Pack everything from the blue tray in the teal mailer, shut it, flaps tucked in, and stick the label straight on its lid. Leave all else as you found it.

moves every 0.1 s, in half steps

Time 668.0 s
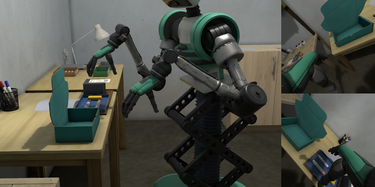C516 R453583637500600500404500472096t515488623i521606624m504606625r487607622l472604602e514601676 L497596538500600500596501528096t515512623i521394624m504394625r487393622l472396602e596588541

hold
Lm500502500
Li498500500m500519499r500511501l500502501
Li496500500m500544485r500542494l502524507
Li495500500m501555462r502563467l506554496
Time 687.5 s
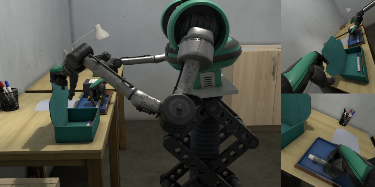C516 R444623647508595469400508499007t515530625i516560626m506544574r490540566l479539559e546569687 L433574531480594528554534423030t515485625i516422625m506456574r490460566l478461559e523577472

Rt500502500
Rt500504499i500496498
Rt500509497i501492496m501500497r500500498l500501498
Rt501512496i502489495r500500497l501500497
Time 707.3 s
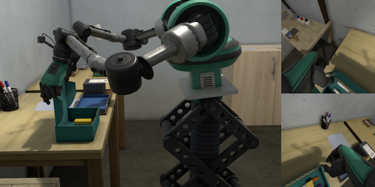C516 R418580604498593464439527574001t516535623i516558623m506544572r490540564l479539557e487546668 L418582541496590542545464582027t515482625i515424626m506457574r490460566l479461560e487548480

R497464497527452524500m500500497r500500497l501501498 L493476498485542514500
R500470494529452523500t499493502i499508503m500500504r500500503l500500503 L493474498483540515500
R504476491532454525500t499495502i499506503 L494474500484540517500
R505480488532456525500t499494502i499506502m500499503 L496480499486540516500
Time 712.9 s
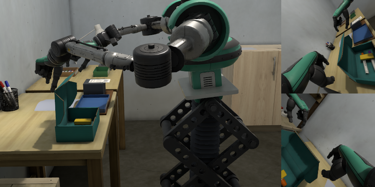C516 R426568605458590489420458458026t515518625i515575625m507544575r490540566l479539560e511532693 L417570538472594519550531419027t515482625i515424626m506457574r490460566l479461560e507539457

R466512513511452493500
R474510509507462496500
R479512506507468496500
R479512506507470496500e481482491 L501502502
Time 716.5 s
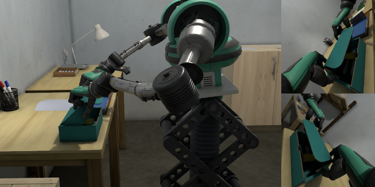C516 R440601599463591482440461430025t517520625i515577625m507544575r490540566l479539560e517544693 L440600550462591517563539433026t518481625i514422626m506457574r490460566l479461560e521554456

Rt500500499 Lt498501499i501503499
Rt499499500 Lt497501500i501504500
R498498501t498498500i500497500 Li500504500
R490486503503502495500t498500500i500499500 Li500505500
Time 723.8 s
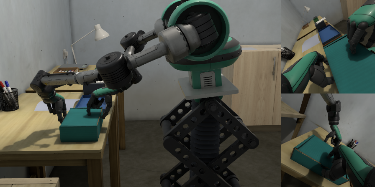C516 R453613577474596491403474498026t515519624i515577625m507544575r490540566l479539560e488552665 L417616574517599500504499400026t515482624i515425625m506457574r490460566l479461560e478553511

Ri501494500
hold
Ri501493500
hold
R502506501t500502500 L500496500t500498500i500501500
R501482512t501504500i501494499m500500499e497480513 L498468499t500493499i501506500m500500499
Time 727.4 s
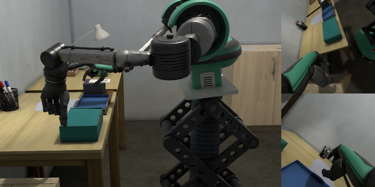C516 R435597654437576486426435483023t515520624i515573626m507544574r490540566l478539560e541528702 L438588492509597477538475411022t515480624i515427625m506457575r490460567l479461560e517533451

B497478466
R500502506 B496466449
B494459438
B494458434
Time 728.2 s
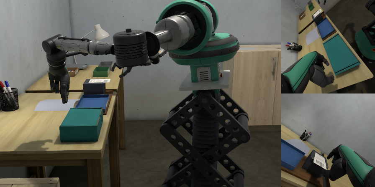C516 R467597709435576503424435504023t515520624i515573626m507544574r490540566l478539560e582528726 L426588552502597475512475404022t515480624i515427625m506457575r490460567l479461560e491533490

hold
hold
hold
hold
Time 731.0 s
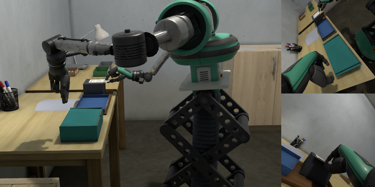C516 R452607709415552504448415502000t515541624i517555625m507544574r490540565l479539559e559542725 L426588552502597475512475404022t515480624i515427625m506457575r490460567l479461560e491533490

R525454499501500527500i502486495m500500497r500500497
R536440496501500533500m500500497r500500497l501500497
R537436477500500531500t501511496m500500497r500500497
R530442450501500527500m500500497r500500497l501500498
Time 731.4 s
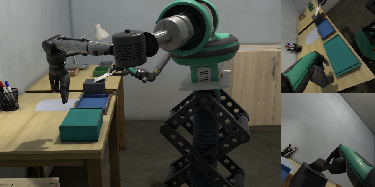C516 R458596707406534505466406501000t515542624i517552625m507544569r490540561l479539556e563541726 L426588552502597475512475404022t515480624i515427625m506457575r490460567l479461560e491533490

R511462418500500516500m500500497r500500497l500500498e487506497
R496486395e465518493
R487498385m500500497r500501497l500500498e453530488
R487500383e450536483
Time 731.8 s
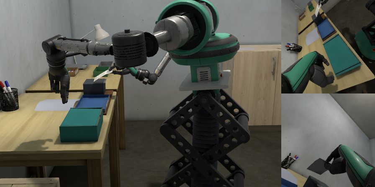C516 R458591688404527505473404501000t515542624i517552625m507544566r490540558l479539553e558544724 L426588552502597475512475404022t515480624i515427625m506457575r490460567l479461560e491533490

R485500384m500500497l500501498e446540477
R487500383500498500500e442542470
R487502383t502511496m500501498r500501499l500501499
R487500383
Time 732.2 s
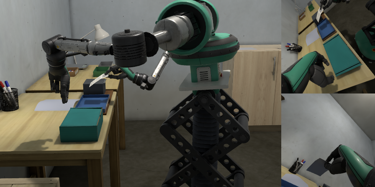C516 R455591664404527504473404501000t515542624i517552625m507544563r490541557l478540551e546553719 L426588552502597475512475404022t515480624i515427625m506457575r490460567l479461560e491533490

R487500383
R487500385r499502499l500501500e439548444
R486500386e439544436
R487500383e444544430
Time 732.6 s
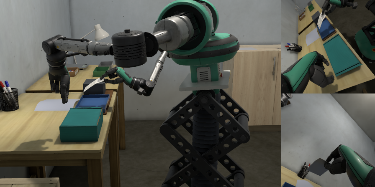C516 R452592640404527504473404501000t515542624i517552625m507545563r490543556l478541551e534563707 L426588552502597475512475404022t515480624i515427625m506457575r490460567l479461560e491533490

R487500383e450544422
R487500383e453542418
R487500385500498500500e458538414
R489500385e463534409
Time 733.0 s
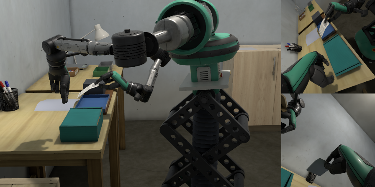C516 R449592616404527504473404500000t515542624i517552625m507545563r490543556l478541551e524572690 L426588552502597475512475404022t515480624i515427625m506457575r490460567l479461560e491533490

R487500385e467530403
R487500383e473524400
R489504385e480520396
R492508386e488516394 L501502504
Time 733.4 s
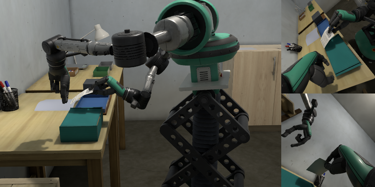C516 R446592592404527504473404500000t515542624i517552625m507545563r490543556l478541551e518577670 L426588552502597475512475404022t515480624i515427625m506457575r490460567l479461560e491533490

R500526401e510524400 L502514522
R510546421e537536413 L505530542
R517554454e550538441 L507544556
R519552480e546530465 L508550560
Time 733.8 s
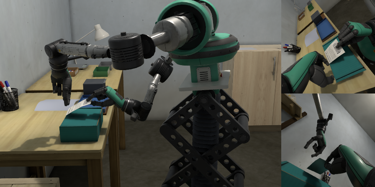C516 R447600575404527504473404500000t515542624i517552625m507545563r490543556l478541551e523584651 L426593559502597475512475404022t515480624i515427625m506457575r490460567l479461560e488535493

R517546495e538522481 L508544552502500499500
R513538501e532518487 L506534538
R508522500e519512495 L503518520
Re508504500
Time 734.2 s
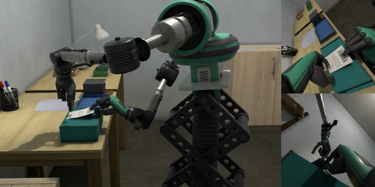C516 R450607575404527503473404500000t515542624i517552625m507545563r490543556l478541551e530587648 L428601567503597476512475404022t515480624i515427625m506457575r490460567l479461560e485539497

hold
hold
L500500500
hold
R501500502
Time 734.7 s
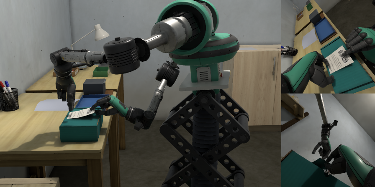C516 R450608575404527503473404500000t515542624i517552625m507545563r490543556l478541551e530587648 L427601567503597476512476404022t515480624i515427625m506457575r490460567l479461560e485539497

hold
hold
hold
R499500496 L496514499501498479500
R498500494e508504490 L491528498504496460500
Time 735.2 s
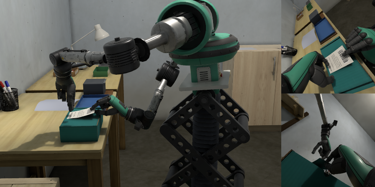C516 R450608575404527503473404500000t515542624i517552625m507545563r490543556l478541551e530587648 L427602567507597476511475404022t515480624i515427625m506457575r490460567l479461560e484540498

L492538500503498466500
L496538501
R500498500 L502524501499500498500
Li500498501
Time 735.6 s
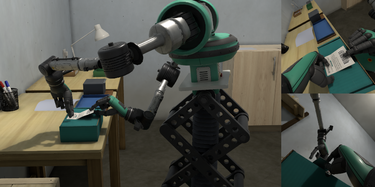C516 R450608574404527503473404500000t516542624i517552625m507545563r490543556l478541551e531588647 L427607567522595478509476403021t515480624i515430624m506457575r490460567l479461560e480543504

Li500496501
L501510496i500495501
R500500500499500496500t501509497i501492497 Li499494501
R496496499497500482500t500503499i500497499e514508513 Li499493501
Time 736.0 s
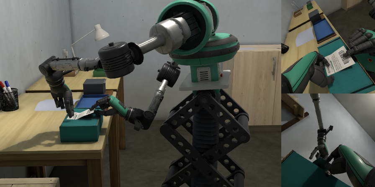C516 R450608574404528503472404501000t516542624i517552625m507545563r490543556l478541551e531588647 L427607567522595479509476403021t515480624i516431624m506457574r490460567l479461560e480543504

R490492501492498465500t500499500i500501500 Li499492502
R483488505486494442500t501498500i500501500 Li499491502
R477486506484490426500t501497500i500501499
R480486503484488428500t500498500i500502500e508504523 Li499490501
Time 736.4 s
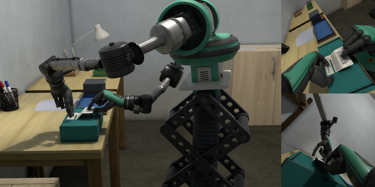C516 R448607574416555498445416506000t516539624i516554625m507545563r490543556l478541551e535590653 L427607567522595479509476403021t515480624i515430625m506457574r490460567l479461560e480543504

R483492505486490442500t499495500i499506500m500500502r500499501l500499501e496498509
R484498502488492449500t499489499i499513500r500499502l500499504e483492505 Li499489501
R483500505488494449500t499486499i499516500m500499507r500498506l500499503e461482509
R482498503488494449500t498487499i499513500m500499504r500499504l501499505e442468514 Li499488501
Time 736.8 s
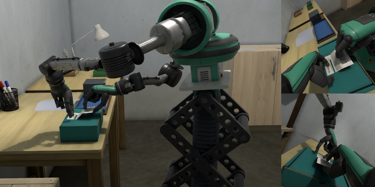C516 R446606574449585485414450508013t516527624i515567625m507544566r490542559l478540554e532589655 L427607567522595479509476403021t515480624i515429625m506457574r490460567l479461560e480543504

R485500504491494451500t498490500i500504501m499499507r501497504l501499504e434460518
R485502504491492451500i500498500m499500505r500498503l501499504e434454518 Li498487501
R485506504490492449500t498498500i500497500m500500505r500499503e436450517
R485510506486492442500t498501500e434442516 Li498486501
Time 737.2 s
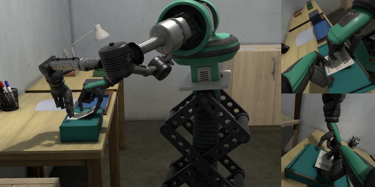C516 R444607574482595476402483506024t516518624i515570625m506543573r490539564l479539559e519580658 L427607567522595479509476403022t515480624i515429625m506457575r490460567l479461560e480543504

R488516508488492439500t497503500e438438515
R490518509489494453500t498504500r500501501e455452510
R494516508494498471500t498504500r500501501e476472504 Li498486501
R497512505t499504500r500501501e490488503 Li498485501
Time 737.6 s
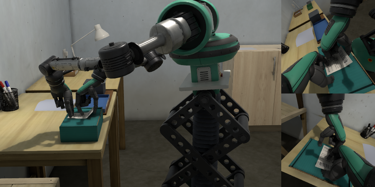C516 R444609575514594468401515502021t515520624i515570625m507544574r490540565l479539559e509570660 L427607567522595479509476403022t515480624i515428625m506457575r490460567l479461560e480543504

R497510505500500494500t499501500
R499510504t500505499i500494499m500500499
R501510504t501510498i501489498m500500497r500500497l501500497
R505510503t501513498i502487497 Li498485501
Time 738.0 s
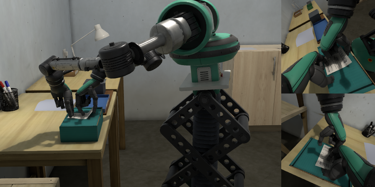C516 R444609575516593468402517502015t516524623i516565624m507544573r490540565l479539558e509570661 L427607567522595479509476403022t515480624i515428625m506457575r490460567l479461560e480543504

R507508504i501492498m500500497r500500497
R511506503t499496501i499509502m500500502r500500502l500500502 Li499484501
R516506504t498492502r500500502l500500502
R519504503t497490502i498511502r500500502
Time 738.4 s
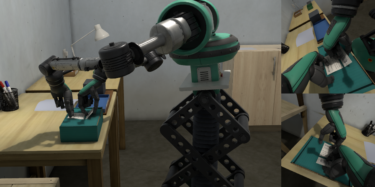C516 R446610576516594468402517502008t516531623i516563624m507543573r490540564l479539558e510571662 L427607567522595479509476403022t515480624i516428626m506457575r490460567l479461560e480543504

R523504502t498490502m500500502r500500502l500500502
R523506502t500498500i499505501
R521510502t500501500l500500501 Li498484500
R517512502i499496500
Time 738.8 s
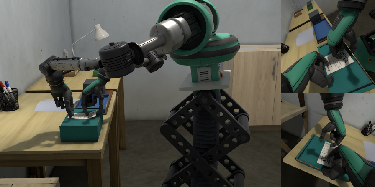C516 R451609575515594468401516502023t515523625i515577626m507543575r490540566l479539560e512572663 L427607567522595479509476403023t515480624i515427626m506457575r490460567l479461560e480543504

R513512503t500501500i499492500
Ri499489499 Li497484500
Ri500486499
Ri500483498
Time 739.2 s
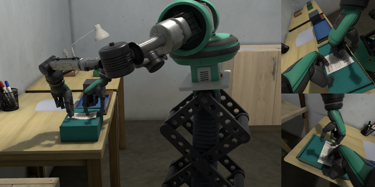C516 R452609575514594468401516502023t515524625i515581627m507543575r490540566l479539560e512573664 L427607567522595479509476403023t515480624i515427625m506457575r490460567l479461560e480543504

Ri500481497
Ri501479497
Ri501488497
R498504501i500495499 Li498483501
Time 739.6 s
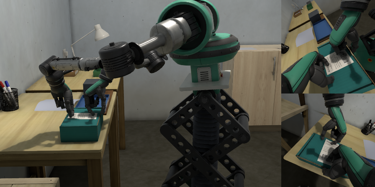C516 R453610576516594468402517502013t515524625i516560624m507543575r490540566l479539560e512573664 L427607567522595479509476403023t515480624i515427625m506457575r490460567l479461560e481543504

Ri499505501
R496502499i499509502
R494504500i499510502
Ri499510502
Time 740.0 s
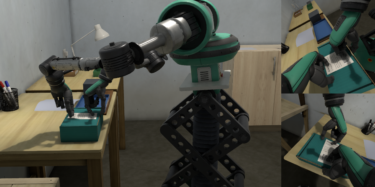C516 R452610575516594468402517502014t515524625i516562624m507544575r490540566l479539560e512573664 L427607567522595479509476403023t515480624i515427626m506457575r490460567l479461560e481543504

Ri499510502
Ri499511502
Ri499512502 Li498483500
R501496502i499513502 L501508502
R505480503i498513502 L501498504
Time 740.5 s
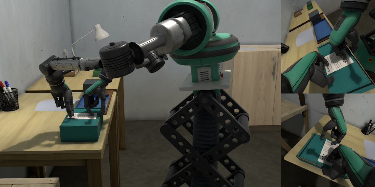C516 R453610575516594468402517502017t515524625i516568625m507544575r490540566l479539560e512573664 L427607567522595479509476403023t515480624i514426626m506457575r490460567l479461560e481543504

R511466518502500501500i498510501 L500494515508498500500
R516458545504498505500i500499500 L497502534528498503500i499490499
R521460571506496509500i501494499e511490570 L497510536532498504500i500499499
R524464587509494510500i501493499 L502516522519498503500i501511500
